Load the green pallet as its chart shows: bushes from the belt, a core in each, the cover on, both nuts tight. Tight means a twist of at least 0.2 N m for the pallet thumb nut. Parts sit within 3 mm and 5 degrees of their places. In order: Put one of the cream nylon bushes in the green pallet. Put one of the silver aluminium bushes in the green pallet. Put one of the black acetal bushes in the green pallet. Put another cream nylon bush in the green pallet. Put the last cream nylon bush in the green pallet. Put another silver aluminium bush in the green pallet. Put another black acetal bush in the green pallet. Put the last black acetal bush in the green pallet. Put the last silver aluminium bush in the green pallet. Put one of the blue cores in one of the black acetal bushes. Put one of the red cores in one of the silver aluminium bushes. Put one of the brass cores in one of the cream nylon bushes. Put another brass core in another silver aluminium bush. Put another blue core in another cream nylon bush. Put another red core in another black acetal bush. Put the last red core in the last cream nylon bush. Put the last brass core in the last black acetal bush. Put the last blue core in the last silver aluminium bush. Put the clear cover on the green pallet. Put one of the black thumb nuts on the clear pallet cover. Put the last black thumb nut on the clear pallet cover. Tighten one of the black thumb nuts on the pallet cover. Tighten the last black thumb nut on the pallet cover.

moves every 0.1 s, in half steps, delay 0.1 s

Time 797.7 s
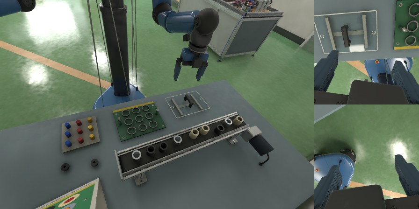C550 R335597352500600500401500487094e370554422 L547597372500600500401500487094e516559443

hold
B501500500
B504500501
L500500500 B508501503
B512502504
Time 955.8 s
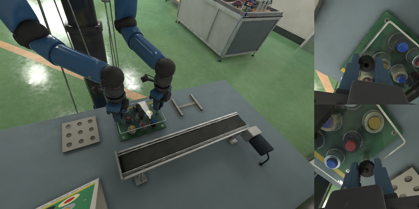C550 R475635340500600500485500401026e403565372 L519635359500600500435500424026e474568424

R500500498500544500500 L500504500500544500500
R500500498500584500500 L500504500500584500500
R500500498500602500500 L500504500500600500500
R500500496500604500500 L498504500502604500500
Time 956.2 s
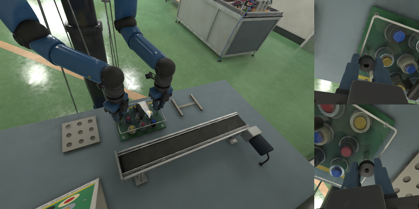C550 R475635340500600500437500422026e403565372 L519635359500600499406500466026e474568424

R500500496500604500500 L498504500502606500500
R500500496500606500500 L498504500500606500500
R500500496500606500500 L498504500500604500500
R500500496500606500500 L498504500502606500500
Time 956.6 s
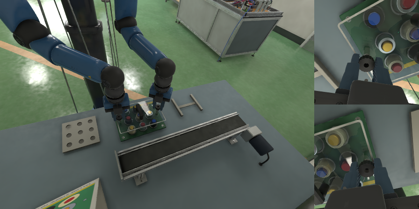C550 R475635340500600500400500491026e403565372 L519635359500600500410500543026e474568424

R500500496500604500500 L498504500502606500500
R500500496500604500500 L498504500500604500500
R500500496500606500500 L498504500500604500500
R500500496500606500500 L498504500502606500500
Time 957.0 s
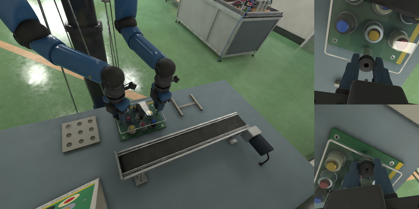C550 R475635340500600500424500565026e403565372 L519635359500600500468500595026e474568424

R500500496500604500500 L498504502500606500500
R500500498500604500500 L498504502500606500500
R500500498500606500500 L498504502502606500500
R500500496500598500500 L498504502502598500500
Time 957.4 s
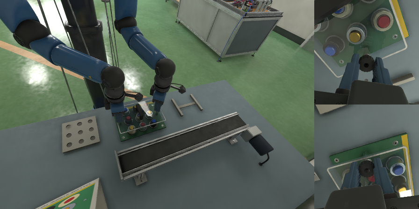C550 R475635340500600500493500600026e403565372 L519635359500600500546500589026e474568424

R500500496500560500500 L498504502502560500500
R500500496500522500500 L498502502502522500500
hold
hold
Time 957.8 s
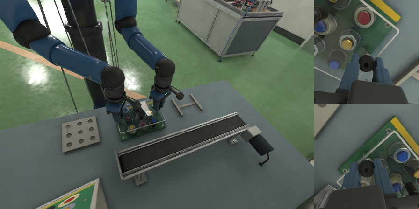C550 R475635340500600500520500598026e403565372 L519635359500600500568500574026e474568424

R500500500 L500500500500500500500
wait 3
R500500498500500500514 L500500498500500500515
R500500498500500500510 L500500498500500500510
hold
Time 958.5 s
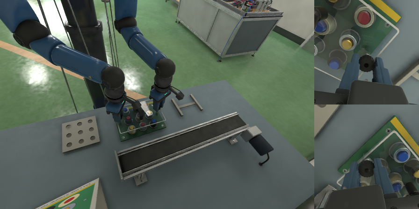C550 R475635340500600500520500598026e403565372 L519635359500600500568500574026e474568424

hold
R500500500
hold
R500500502500496500500 L500500502500496500500
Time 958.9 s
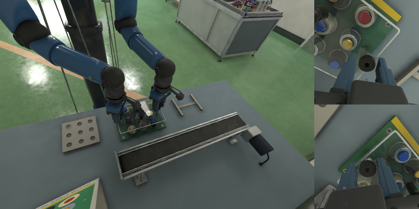C550 R475636340500600500519500598036e403565372 L519635358500600500567500574036e474568424

R500500500500462500500 L498500504502462500500
R500500498500420500500 L498502504502420500500
R500498498500398500500 L498502502500398500500
R500498500500392500500 L500500500500392500500
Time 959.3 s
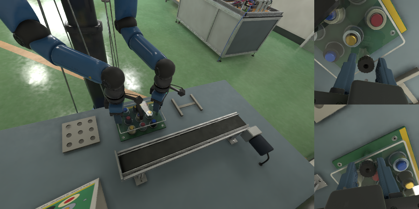C550 R475635339500600500460500592036e403565372 L519636359500600500513500599036e474568424

R500500500500392500500 L500500500500392500500
R500500500500392500500 L500500500500392500500
R500500500500392500500 L500500500500392500500
R498500500500392500500 L500500500500392500500
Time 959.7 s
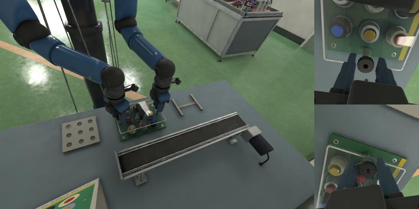C550 R475635339500600499406500533036e403565372 L519636359500600500436500577036e474568424

R498500500500392500500 L500500500500392500500
R500500500500392500500 L500498500500392500500
R500500500500390500500 L500498500500392500500
R500500500500392500500 L498500500500392500500
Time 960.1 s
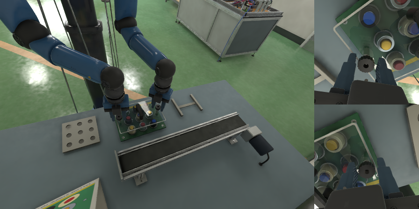C550 R475636339501600500408500462036e403565372 L519635359500600500401500516036e474568424

R500500502500392500500 L498500500500392500500
R500498502500392500500 L500500500500392500500
R500498500500392500500 L500500500500392500500
R500500500500392500500 L500500500500392500500
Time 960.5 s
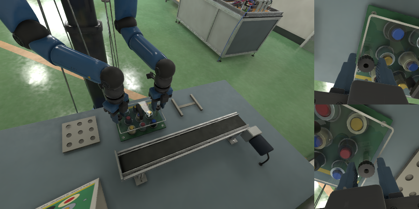C550 R475635340501600500475500403036e402565372 L519636359500600500428500430036e474568424

R500500500500392500500 L500500500500392500500
R500500500500392500500 L500500500500392500500
R500500500498390500500 L500500500500390500500
R500500500498392500500 L500498500500392500500
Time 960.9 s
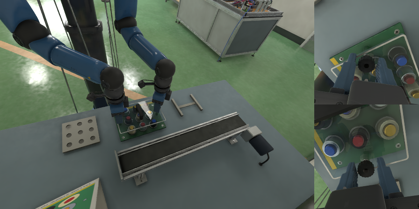C550 R475636340501600500546500411036e403565372 L519636359500600500493500400036e474568424

R500500500500392500500 L500498500500392500500
R500498500500392500500 L500500500500392500500
R500498500500392500500 L500500500500392500500
R500500502500392500500 L500500500500392498500
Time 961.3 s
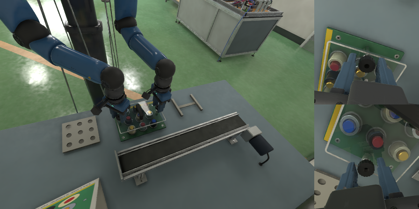C550 R475635340500600501599500483036e403565372 L519636359500600500576500435036e474568424

R500500500500392500500 L500500500500392498500
R500500500500392500500 L500500500500392500500
R500500500500392500500 L500498500500392500500
R500500500500394500500 L500498500500394500500
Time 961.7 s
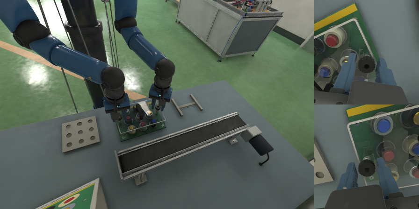C550 R475636340500600501585500553036e403565372 L519636359500600500600500501036e474568424

R500498500500428500500 L500500500500430500500
R500498500500472500500 L500500500500472500500
hold
hold
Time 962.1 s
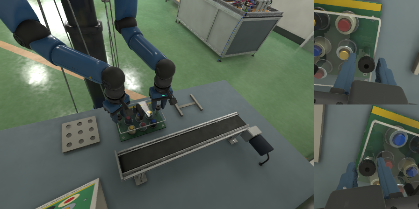C550 R475635340499600500564500577036e403565372 L519636359500600500595500533036e474568424

R498500500500500500484 L500500502500500500484
hold
R500500500
hold
hold
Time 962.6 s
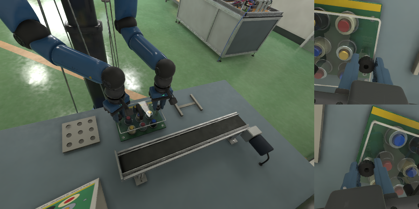C550 R475635340500600501564500577026e403565372 L519636359500600500594500533027e474568424

hold
R498500498500504500493 L500500500500504500493
R498500498500538500504 L500500500500538500500
R498500498500582500500 L500500500500580500500
R500500498500604500500 L500500500500604500500
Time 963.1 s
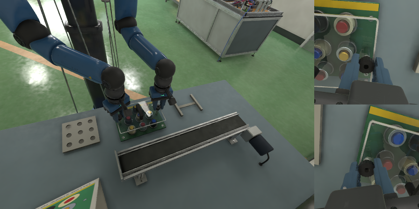C550 R475635340500600501578500563026e403565372 L519636359500600500599500513027e474568424

R500500498500610500500 L498500498500608500500
R500500498500610500500 L498500498500608500500
R500500498500608500500 L498500500500608500500
R500500498500608500500 L498500500500608502500
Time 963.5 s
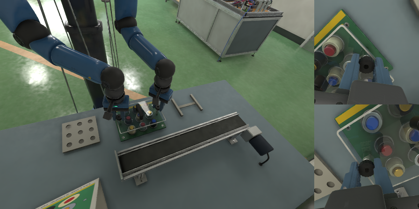C550 R475635340500600501597500476026e403565372 L519636359501600500570500429027e474568424

R500500498500610500500 L496500500500608502500
R502500498500610500500 L496500500500608500500
R502500498500608500500 L496500500500608500500
R502500498500608500500 L496500500500610502500
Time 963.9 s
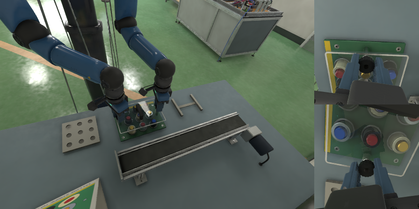C550 R475636340501600501548500412026e402565372 L519636359501600500495500400027e474568424

R502500498500610500500 L496500502502610502500
R502500498500610500500 L496500502502608502500
R502500498500610500500 L496500502502608502500
R502500496500608500500 L496500502500608500500
